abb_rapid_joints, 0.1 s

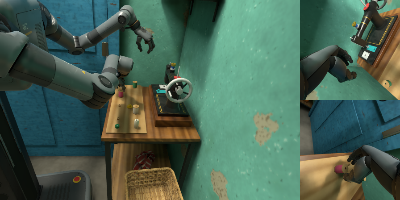R joints 56 0 -69 77 64 -51 -51, 441 285 70, 30 18 -94, -51 86 0, 41, tips 17 18 123, 26 75 125, 6 75 125, -13 40 66. L joints 21 48 -1 116 44 -86 -10, 592 351 284, 17 30 -94, -87 49 0, 31, tips 17 -22 123, 26 -70 124, 6 -71 124, -13 -40 67. Torso joints 659. Base. Camera 332 -662 548, 26 82 -50, 96 -25 10
T_ROB_R: MoveAbsJ [55.9,0.2,-69.2,76.7,64.3,-51.2,-50.5], vmax, fine, tool0;
T_ROB_R: g_MoveTo 41.2;
T_ROB_R: Set_thumb [17.1,17.7,123.4];
T_ROB_R: Set_index [26.1,75.2,124.8];
T_ROB_R: Set_middle [5.6,75.5,124.7];
T_ROB_R: Set_ring [-13.1,40.1,66.4];
T_ROB_L: MoveAbsJ [20.9,48.2,-0.8,116.2,43.8,-86.4,-9.8], vmax, fine, tool0;
T_ROB_L: g_MoveTo 31.5;
T_ROB_L: Set_thumb [17.3,-22.5,123.5];
T_ROB_L: Set_index [25.6,-70.1,124.3];
T_ROB_L: Set_middle [5.6,-70.8,124.0];
T_ROB_L: Set_ring [-13.1,-40.1,66.6];
Set_torso [659.1];
Set_base [0.0,0.0,0.0];

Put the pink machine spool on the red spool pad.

T_ROB_R: MoveAbsJ [54.7,-0.7,-70.2,74.5,64.2,-49.6,-52.0], vmax, fine, tool0;
T_ROB_R: g_MoveTo 32.9;
T_ROB_R: Set_thumb [17.0,24.7,122.4];
T_ROB_R: Set_index [26.1,71.2,123.8];
T_ROB_R: Set_middle [5.6,71.5,123.7];
T_ROB_R: Set_ring [-13.1,40.1,64.4];
T_ROB_L: g_MoveTo 31.4;
T_ROB_L: Set_thumb [17.2,-22.6,123.5];
T_ROB_L: Set_index [25.9,-69.7,124.3];
T_ROB_L: Set_ring [-13.2,-40.2,65.8];
